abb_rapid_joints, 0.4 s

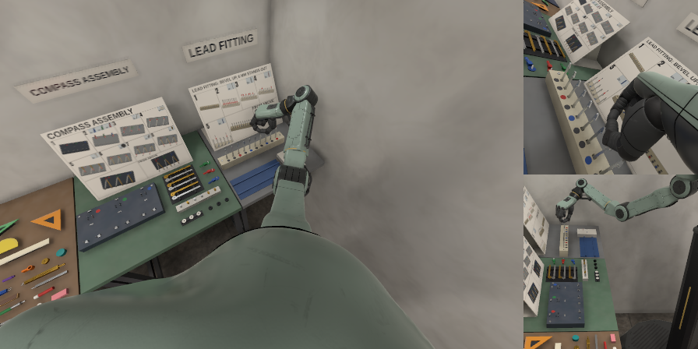R joints -1 49 59 51 -99 -72, 730 187 913, -2 23 -97, 7 97 23, 0, tips 22 50 129, 25 62 130, 8 54 78, -14 51 70. Torso joints 564. Base. Head 14 56. Camera 98 17 1532, 54 14 -83, 25 -97 0
MoveAbsJ [-1.2,48.6,59.5,50.9,-99.3,-71.5], vmax, fine, tool0;
g_MoveTo 0.0;
Set_thumb [21.8,49.7,128.7];
Set_index [25.3,61.9,130.0];
Set_middle [7.8,53.7,78.1];
Set_ring [-13.6,50.8,69.8];
Set_torso [563.6];
Set_base [0.0,0.0,0.0];
Set_head [14.3,56.2];

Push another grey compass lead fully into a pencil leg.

MoveAbsJ [-1.3,48.3,58.5,50.7,-98.5,-72.4], vmax, fine, tool0;
g_MoveTo 0.5;
Set_thumb [25.8,69.7,115.6];
Set_index [29.3,43.9,117.9];
Set_middle [7.8,53.7,77.4];
Set_ring [-13.6,50.8,68.8];
Set_base [0.3,0.0,0.0];
